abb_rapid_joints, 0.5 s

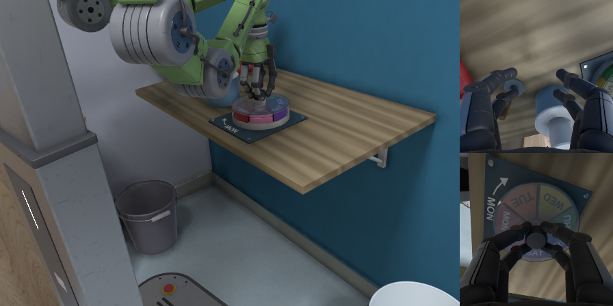R joints -20 -15 54 77 114 155 126, 440 -68 79, 0 0 -100, 99 14 0, 11, tips 19 -13 146, 18 14 146, -18 14 146, -18 -14 147. L joints -10 17 59 25 136 125 -158, 600 103 100, 0 0 -100, -57 -82 0, 57, tips 19 37 146, 18 -37 147, -18 -37 147, -18 36 147. Torso joints 737. Base. Camera -315 -739 463, 59 64 -49, 69 -71 -9
T_ROB_R: MoveAbsJ [-20.0,-15.3,54.1,76.8,113.9,154.9,126.0], vmax, fine, tool0;
T_ROB_R: g_MoveTo 10.6;
T_ROB_R: Set_thumb [18.8,-13.1,146.3];
T_ROB_R: Set_index [18.4,13.5,146.2];
T_ROB_R: Set_middle [-18.4,14.1,146.1];
T_ROB_R: Set_ring [-18.4,-14.3,146.5];
T_ROB_L: MoveAbsJ [-10.2,16.7,58.8,24.7,136.5,124.7,-157.8], vmax, fine, tool0;
T_ROB_L: g_MoveTo 57.2;
T_ROB_L: Set_thumb [18.5,36.6,146.1];
T_ROB_L: Set_index [18.4,-36.5,146.7];
T_ROB_L: Set_middle [-18.4,-36.7,146.8];
T_ROB_L: Set_ring [-18.4,36.2,146.8];
Set_torso [736.6];
Set_base [0.0,0.0,0.0];

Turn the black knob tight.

T_ROB_R: MoveAbsJ [-20.1,-10.7,45.6,83.1,106.0,163.5,157.3], vmax, fine, tool0;
T_ROB_R: g_MoveTo 12.9;
T_ROB_R: Set_thumb [18.8,-14.9,146.9];
T_ROB_R: Set_index [18.4,15.1,146.5];
T_ROB_R: Set_middle [-18.4,15.6,146.5];
T_ROB_R: Set_ring [-18.4,-16.2,146.8];
T_ROB_L: MoveAbsJ [-10.2,16.7,58.8,24.6,136.5,124.7,-157.9], vmax, fine, tool0;
T_ROB_L: g_MoveTo 57.0;
T_ROB_L: Set_thumb [18.5,36.0,146.1];
T_ROB_L: Set_index [18.4,-36.6,146.6];
T_ROB_L: Set_middle [-18.4,-36.6,146.9];
T_ROB_L: Set_ring [-18.4,36.1,146.9];
Set_base [0.1,0.0,0.0];
